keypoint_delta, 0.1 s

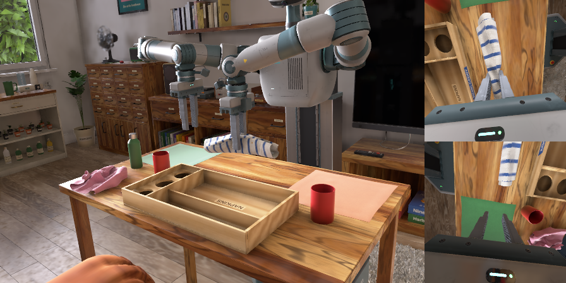R -102 309 1292, 0 100 0, -64 0 -77, 40. L 69 348 1129, 0 100 0, 64 0 77, 21. Base. Camera 460, -2 28 96, 100 6 0

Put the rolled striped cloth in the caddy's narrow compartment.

R500500500500500500500500500 L500500500496500495504499505 B503500500
